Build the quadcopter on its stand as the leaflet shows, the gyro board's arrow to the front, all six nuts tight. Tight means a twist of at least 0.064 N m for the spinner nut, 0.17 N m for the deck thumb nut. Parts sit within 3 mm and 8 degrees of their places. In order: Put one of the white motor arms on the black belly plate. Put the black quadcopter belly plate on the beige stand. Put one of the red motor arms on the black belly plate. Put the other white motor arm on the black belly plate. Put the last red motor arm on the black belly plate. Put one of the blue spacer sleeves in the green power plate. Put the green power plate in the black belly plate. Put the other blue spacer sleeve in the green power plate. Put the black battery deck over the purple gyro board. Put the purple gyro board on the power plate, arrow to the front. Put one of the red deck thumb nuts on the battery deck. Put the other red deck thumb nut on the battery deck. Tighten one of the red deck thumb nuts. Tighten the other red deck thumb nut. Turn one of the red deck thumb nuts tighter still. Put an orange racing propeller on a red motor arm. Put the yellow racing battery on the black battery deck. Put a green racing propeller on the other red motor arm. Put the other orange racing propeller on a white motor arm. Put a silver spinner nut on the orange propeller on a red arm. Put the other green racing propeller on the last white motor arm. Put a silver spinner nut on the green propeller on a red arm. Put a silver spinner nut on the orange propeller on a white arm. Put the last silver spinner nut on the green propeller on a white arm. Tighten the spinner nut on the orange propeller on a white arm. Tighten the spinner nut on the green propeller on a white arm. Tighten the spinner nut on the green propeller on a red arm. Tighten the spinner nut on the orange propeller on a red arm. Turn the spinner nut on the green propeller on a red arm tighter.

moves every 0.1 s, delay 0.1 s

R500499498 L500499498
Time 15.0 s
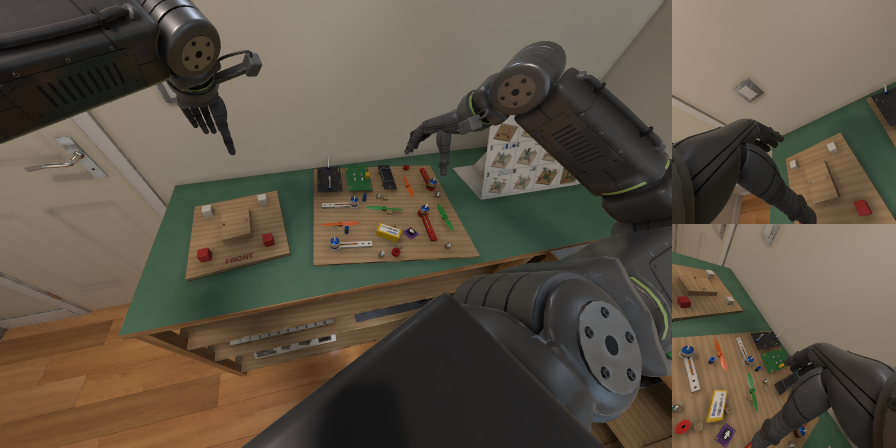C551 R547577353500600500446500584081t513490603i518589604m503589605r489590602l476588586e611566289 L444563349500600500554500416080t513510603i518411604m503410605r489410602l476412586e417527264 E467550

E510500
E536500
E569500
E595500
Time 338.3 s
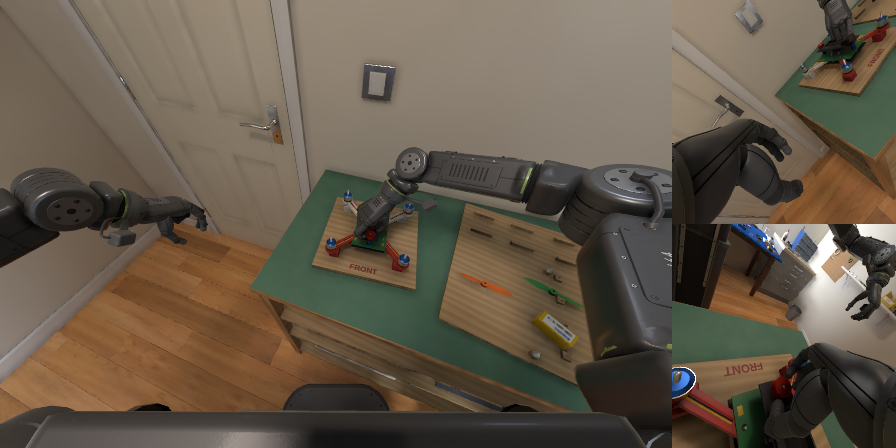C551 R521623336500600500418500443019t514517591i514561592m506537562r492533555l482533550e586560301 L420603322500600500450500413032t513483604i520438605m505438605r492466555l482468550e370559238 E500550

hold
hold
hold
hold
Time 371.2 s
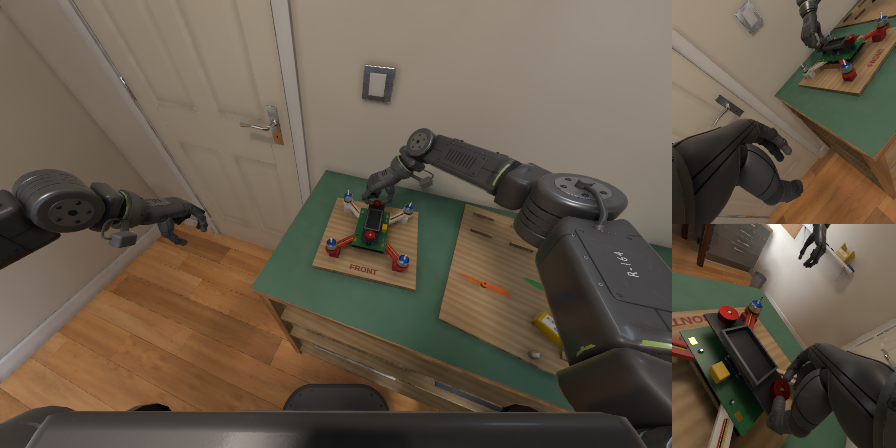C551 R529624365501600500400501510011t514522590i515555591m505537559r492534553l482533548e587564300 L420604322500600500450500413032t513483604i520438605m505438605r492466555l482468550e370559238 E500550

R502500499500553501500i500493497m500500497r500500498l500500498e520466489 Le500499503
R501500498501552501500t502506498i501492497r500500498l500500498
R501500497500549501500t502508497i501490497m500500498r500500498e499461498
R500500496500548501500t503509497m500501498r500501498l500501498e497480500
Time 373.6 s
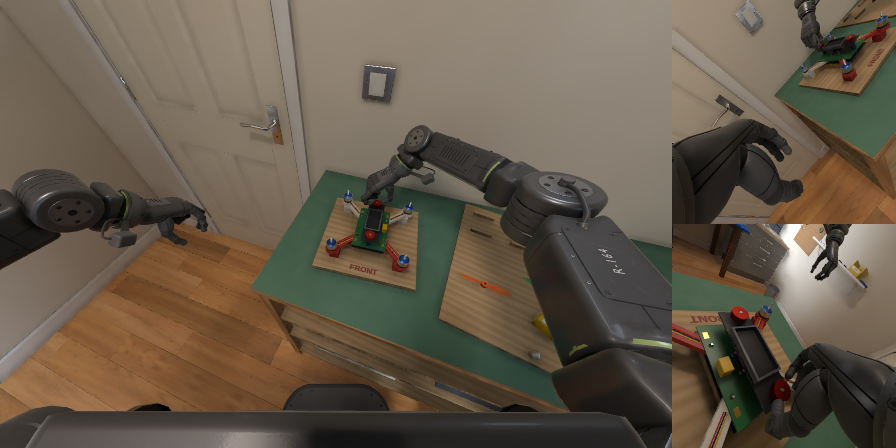C551 R529624365500600500401500483016t514520591i514559592m505537562r492534555l482532550e578567304 L420604322500600500450500413032t513483604i520438605m505438605r492466555l482468550e370559238 E500550

hold
R501499499t500498500i500495500
Ri500499500
Rt501505498i501494497m500500499r500500499l500500499
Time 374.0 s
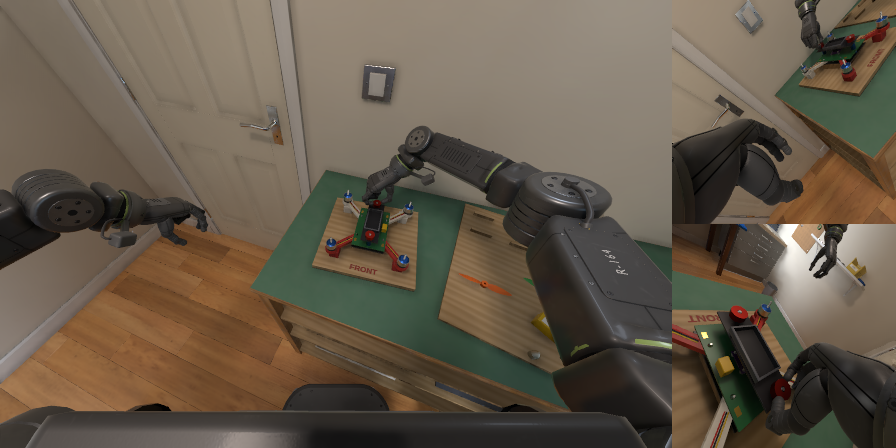C551 R529624365500600500401500483014t514519591i515555592m505537562r492534555l482532550e579567304 L420604322500600500450500413032t513483604i520438605m505438605r492466555l482468550e370559238 E500550

Rt501513495i502489494m500500497r500500498l501500498
Rt502517493i503485492
R501500499500503500500t501515494m500500497r500500498l501501498
R501500498500511500500i502486493m500500497r500500498l501500498
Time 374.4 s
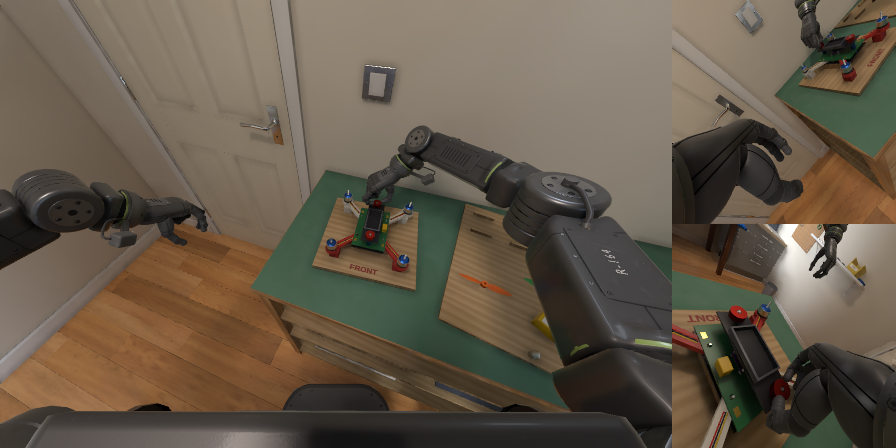C551 R529623365500600500401500484011t515522590i517555591m505537559r492534553l483533548e579567304 L420604322500600500450500413032t513483604i520438605m505438605r492466555l482468550e370559238 E500550

R501500498500520500500t501516493i501484492r500500498l500500498
R501500498500526500500m500500497r500500498l500500498
R501500499500526501500r500500498l500500498
R501500499500518501500t504516492i503484491m500500498r500500498
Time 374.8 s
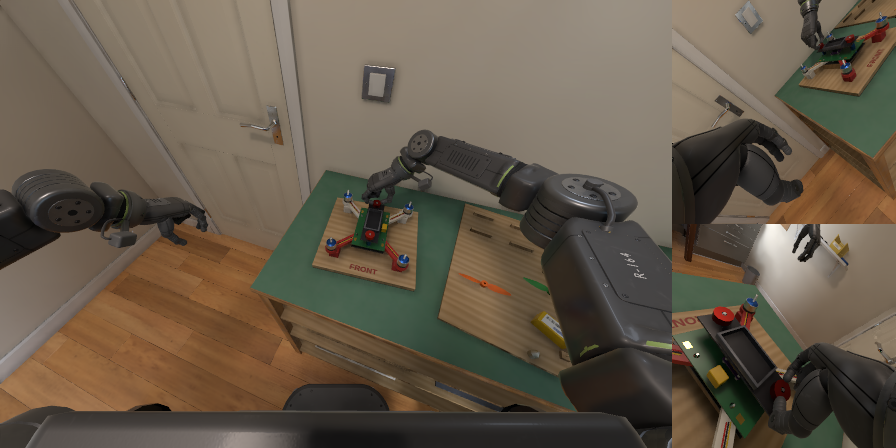C551 R529623365500600500401500514011t512522591i515554591m505537556r492534550l482533545e586566301 L420604322500600500450500413032t513483604i520438605m505438605r492466555l482468550e370559238 E500550

Rm500500498r500500498l500501498
hold
hold
R501500499500502500500t505516492m500501498r499501499l500501499
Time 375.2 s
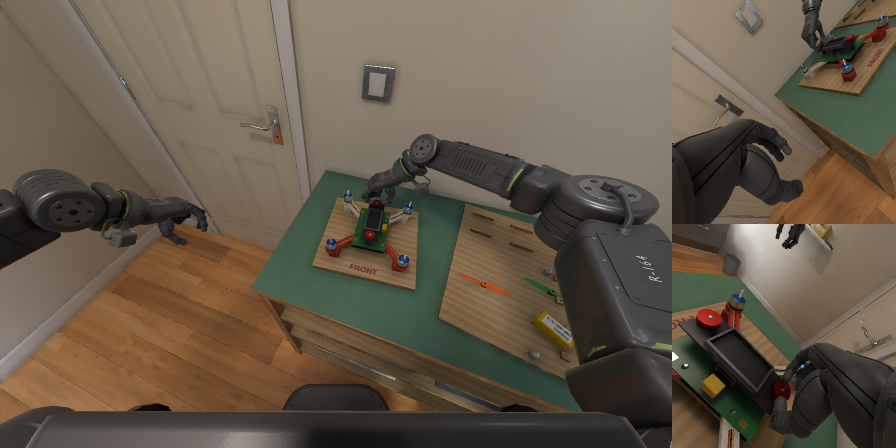C551 R529623365500600500402500518011t512522591i516554592m505537554r492534549l482534543e588565300 L420604322500600500450500413032t513483604i520438605m505438605r492466555l482468550e370559238 E500550

R501500499500509500500e505494497
R501500499500518500500
R501500499500524500500
R501500499500524500500t505514493i501485492r500501499
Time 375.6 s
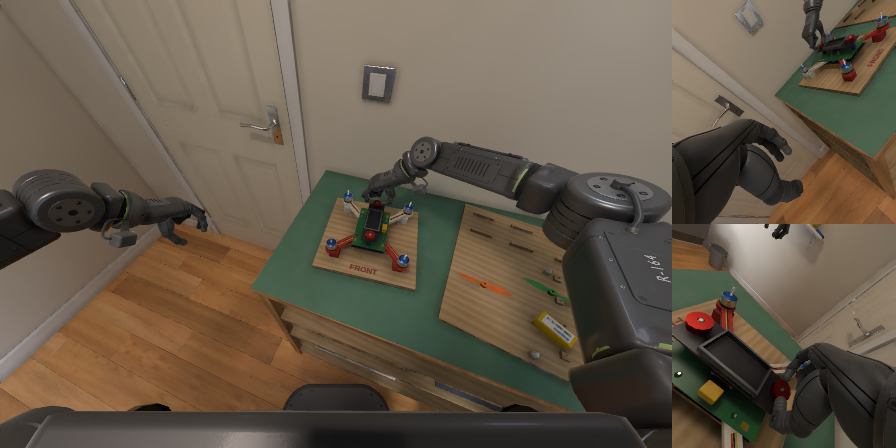C551 R529624365500600500406500534011t512523591i516555592m505538552r491534548l482535543e591563299 L420604322500600500450500413032t513483604i520438605m505438605r492466555l482468550e370559238 E500550

R501500499500517501500t505513494i501487493l500501500
Rt505511495i502489495r500501499
Rt505512494i502488494r500501499
R501501499500501500500t505514493i502486493
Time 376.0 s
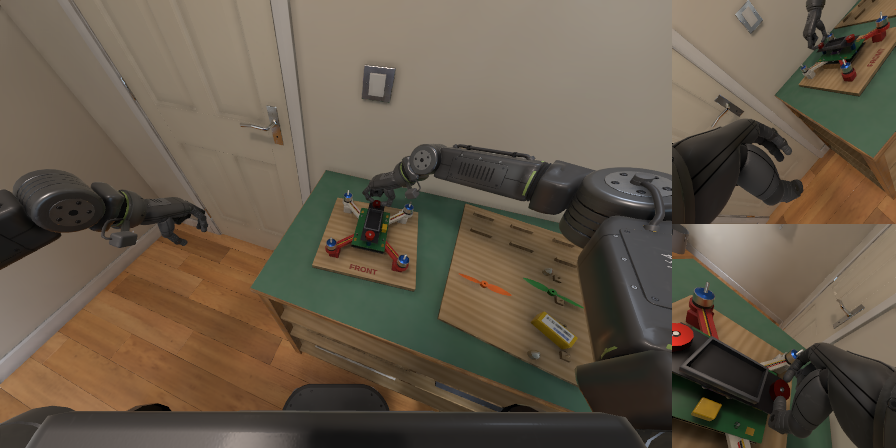C551 R529623365500600500412500548011t513522591i515554591m505538552r491536547l482536543e593561297 L420604322500600500450500413032t513483604i520438605m505438605r492466555l482468550e370559238 E500550

Rt505516492i503485492r500501500
hold
R501501498500501500500
R501501498500509500500
R501501498500517499500e500483500 Le500499503
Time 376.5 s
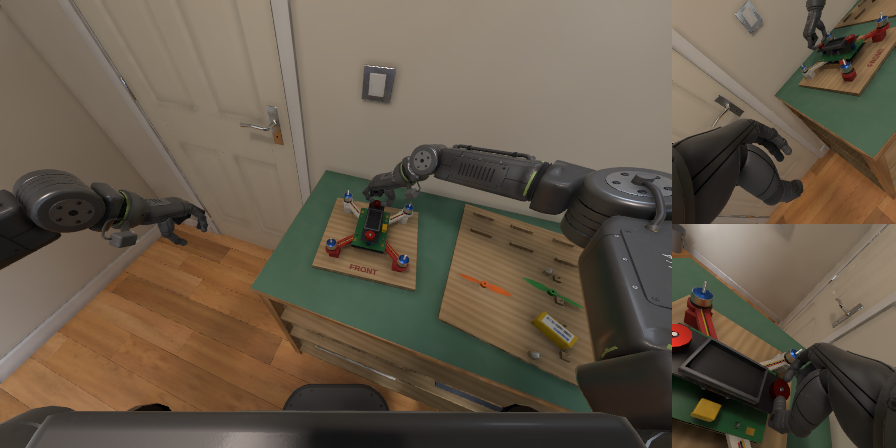C551 R529623365500600500414500551011t512523591i515554591m505538552r492536547l482536543e593560297 L420604322500600500450500413032t513483604i520438605m505438605r492466555l482468550e370559238 E500550

R501501498500523499500
R501500498500524500500
R501500498500517500500
R501500498500509500500
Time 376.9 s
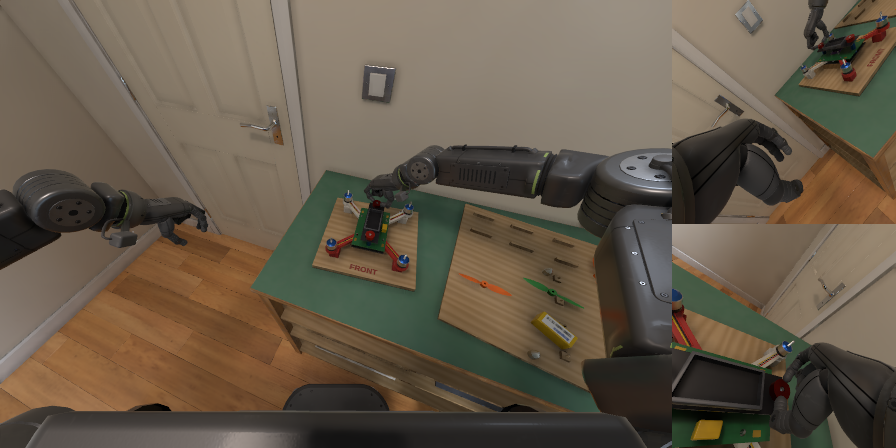C551 R529623365500600500430500571010t512523591i515554591m505538552r492536547l482536543e593552297 L420604322500600500450500413032t513483604i520438605m505438605r492466555l482468550e370559238 E500550

hold
hold
Rt507516492
R500501498500502500500
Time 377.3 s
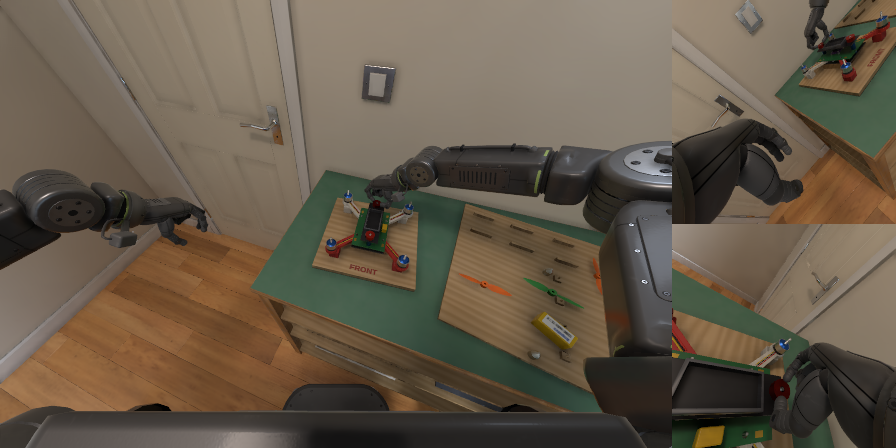C551 R529623365500600500432500573010t512523591i515554591m505538552r492536547l482536543e593552297 L420604322500600500450500413032t513483604i520438605m505438605r492466555l482468550e370559238 E500550

R501501498500509500500
R501501498500515500500e493488503
R501500499500514500500
hold
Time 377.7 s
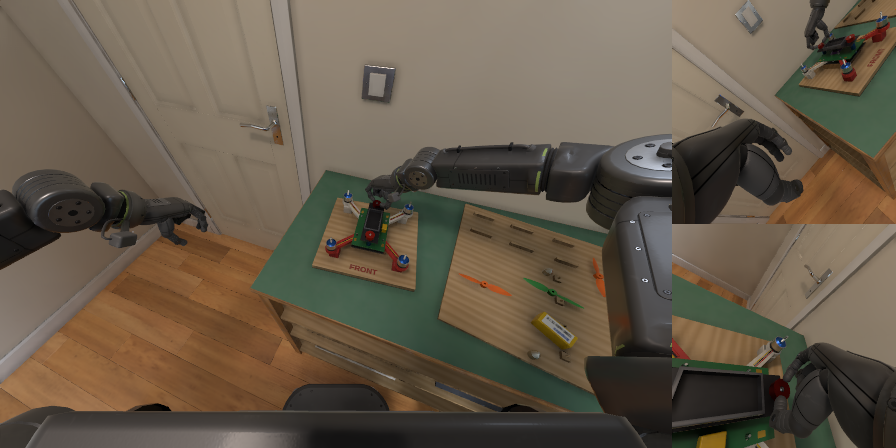C551 R530624365500600500443500582010t512523591i515554591m505538552r492536547l482536543e591549298 L420604322500600500450500413032t513483604i520438605m505438605r492466555l482468550e370559238 E500550

hold
hold
R500501498
hold
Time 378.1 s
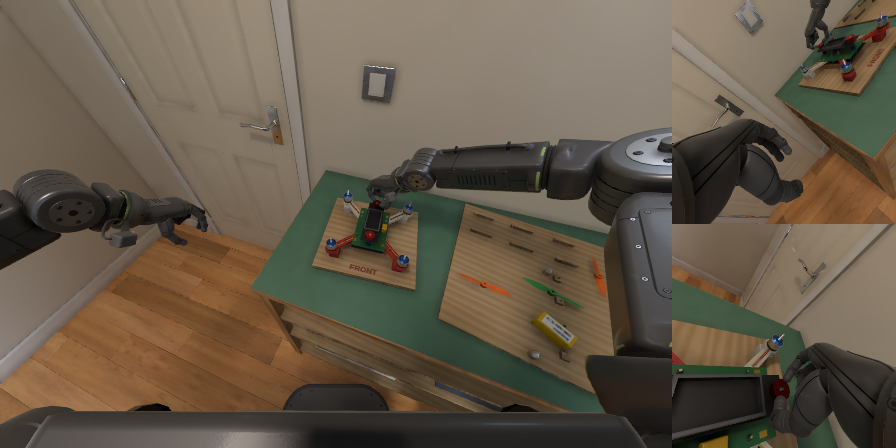C551 R529623365500600500444500583010t512523591i515554591m505538552r492536547l482536543e591548298 L420604322500600500450500413032t513483604i520438605m505438605r492466555l482468550e370559238 E500550

hold
R500501498500509500500t508516492i502485493e500506501
R500501498500516500500
R500501498500516500500
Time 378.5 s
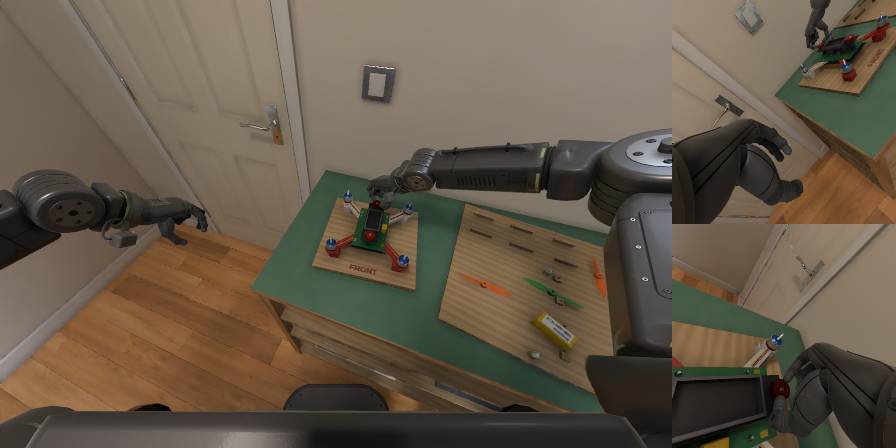C551 R529623365500600500450500587010t513523591i515554591m505538552r492536547l482536543e591549297 L420604322500600500450500413032t513483604i520438605m505438605r492466555l482468550e370559238 E500550

R500501498
hold
hold
hold
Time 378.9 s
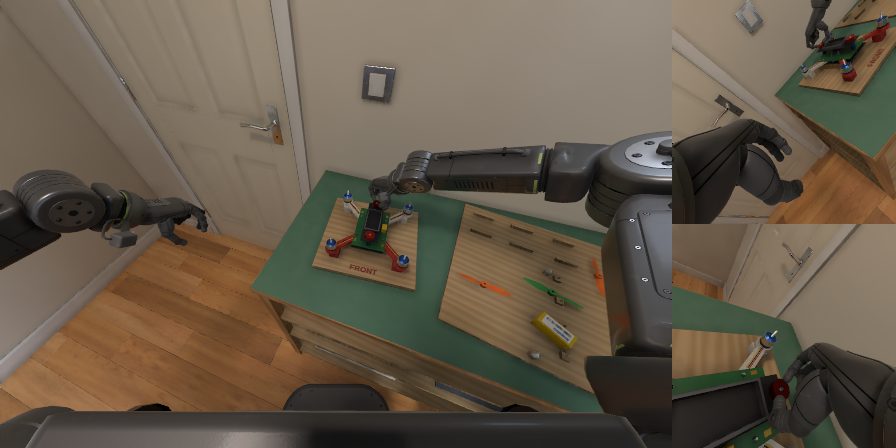C551 R529623365500600500457500590010t513523591i515554591m505538552r492536547l482536543e591549298 L420604322500600500450500413032t513483604i520438605m505438605r492466555l482468550e370559238 E500550

R500501498500511499500
R500501498500521499500
R500501498500520500500
hold
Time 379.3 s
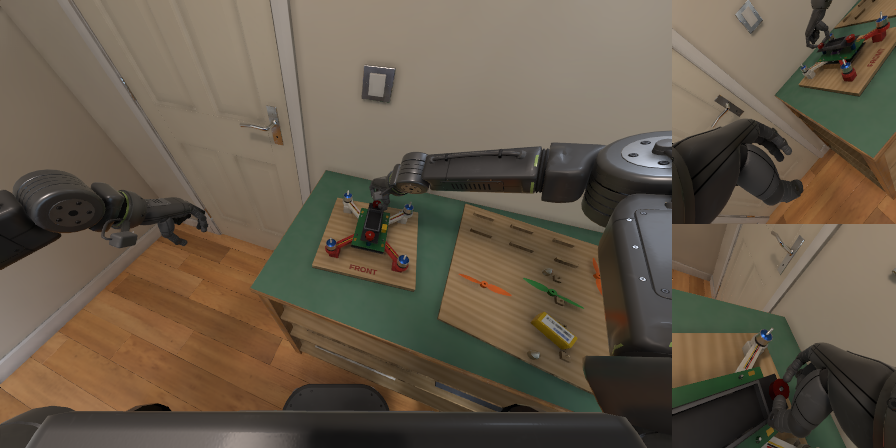C551 R530623365500600500475500597010t513523591i515554591m505538552r492536547l482536543e590550298 L420604322500600500450500413032t513483604i520438605m505438605r492466555l482468550e370559238 E500550

hold
hold
hold
R500501498500509499500
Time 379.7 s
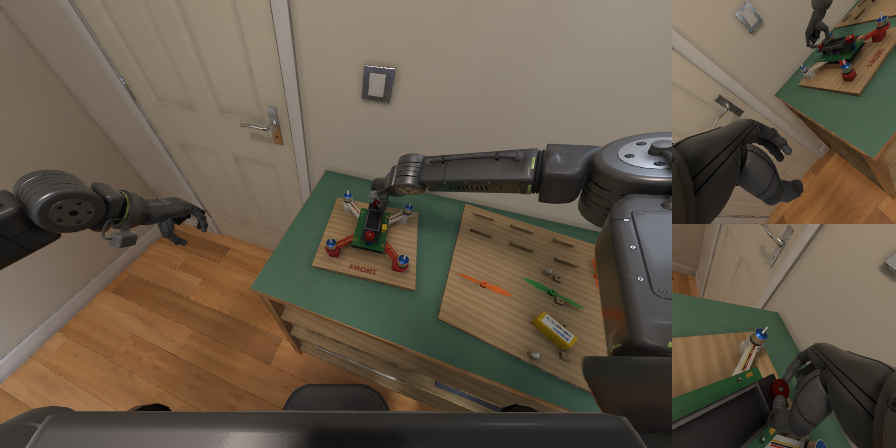C551 R529623365500600500476500597010t513523591i515554591m505538552r492536547l482536543e590550298 L420604322500600500450500413032t513483604i520438605m505438605r492466555l482468550e370559238 E500550

R500501498500515499500
R500501498500514500500
R500501498500508500500
hold
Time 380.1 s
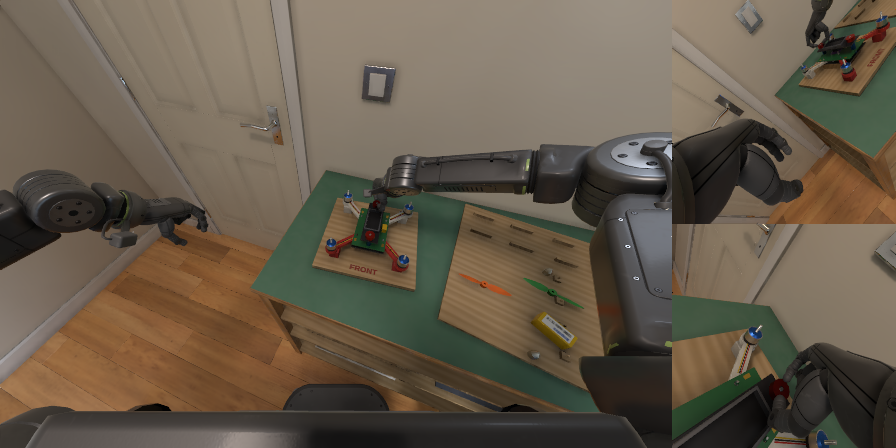C551 R530623365500600500490500599010t513523591i515554591m505538552r492536547l482536543e589550299 L420604322500600500450500413032t513483604i520438605m505438605r492466555l482468550e370559238 E500550

hold
hold
R500501498500508500500
R500501498500515500500
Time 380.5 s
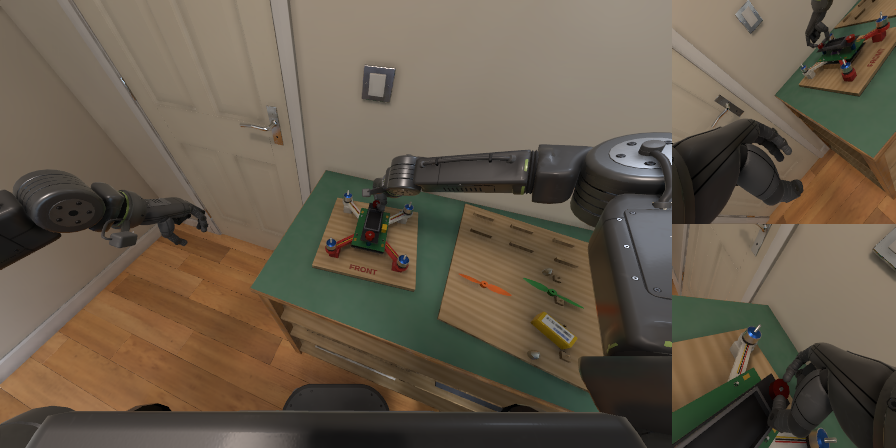C551 R530623365500600500492500600010t513523591i515554591m505538552r492536547l482536543e588550299 L420604322500600500450500413032t513483604i520438605m505438605r492466555l482468550e370559238 E500550

R500501498500514500500
hold
Rt507516491
hold
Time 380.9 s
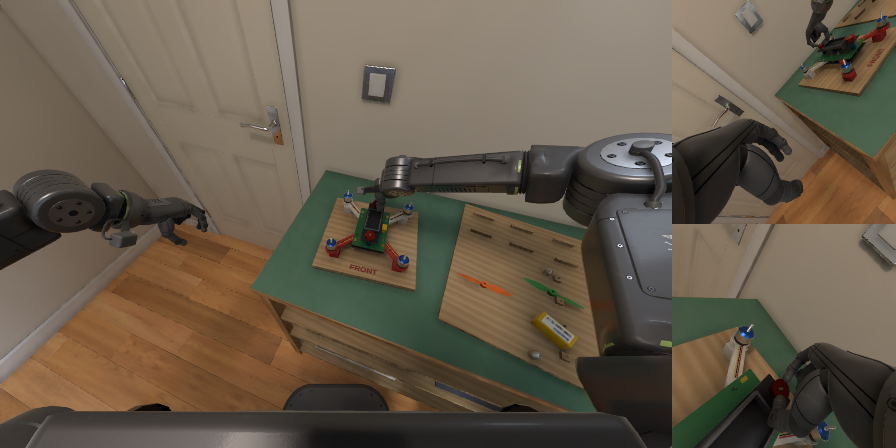C551 R530623365500600500504500600010t513523591i515554591m505538552r492536547l482536543e587551300 L420604322500600500450500413032t513483604i520438605m505438605r492466555l482468550e370559238 E500550

hold
R500501498500509500500
R500501498500515500500e488500506
R500501498500514500500
